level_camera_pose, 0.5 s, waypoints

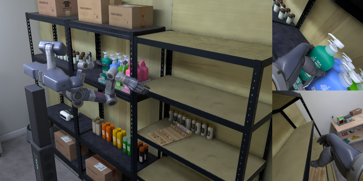R 60 653 1727, 80 48 35, 40 0 -92, 77, tips 15 0 124, 21 93 125, 4 92 126, -13 93 122, -27 93 108. L -259 664 2304, 95 23 22, 23 -2 -97, 79, tips 14 0 124, 21 -93 125, 4 -95 125, -13 -96 122, -28 -91 109. Base. Camera 1139, 0 37 93, 100 0 0
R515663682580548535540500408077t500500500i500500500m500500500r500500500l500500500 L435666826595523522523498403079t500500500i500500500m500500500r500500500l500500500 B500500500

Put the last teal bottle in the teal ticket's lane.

Ri500501500m500501500r500501500l500501500 L436673827595523522523498403064t504454493i499525499m501511500r502506500l499500500
